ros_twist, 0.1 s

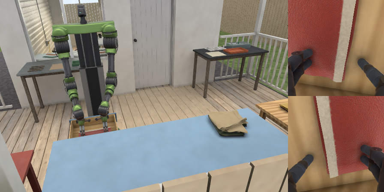R 427 -146 697, 10 0 -99, 99 0 10, 94, tips 0 -55 145, 12 56 146, -12 56 146. L 428 61 698, 10 0 -99, -99 0 -10, 91, tips 0 53 145, 12 -54 147, -12 -56 147. Base. Camera 2100 77 1857, -87 19 -45, 23 97 -4

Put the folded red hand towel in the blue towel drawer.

right_twist: {linear: {x: -0.008, y: 0.000, z: 0.003}, angular: {x: 0.00, y: 0.00, z: 0.00}}
right_gripper: {position: 0.095}
right_thumb: {thumb_x: 0.000, thumb_y: 0.000, thumb_z: 0.000}
right_index: {index_x: 0.000, index_y: -0.016, index_z: 0.000}
right_middle: {middle_x: 0.000, middle_y: 0.000, middle_z: 0.000}
left_twist: {linear: {x: -0.009, y: 0.001, z: -0.003}, angular: {x: 0.00, y: 0.00, z: 0.00}}
left_gripper: {position: 0.094}
left_thumb: {thumb_x: 0.000, thumb_y: 0.000, thumb_z: 0.000}
left_index: {index_x: 0.000, index_y: 0.000, index_z: 0.000}
left_middle: {middle_x: 0.000, middle_y: 0.000, middle_z: 0.000}
cmd_vel: {linear: {x: 0.000, y: 0.000}, angular: {z: 0.00}}
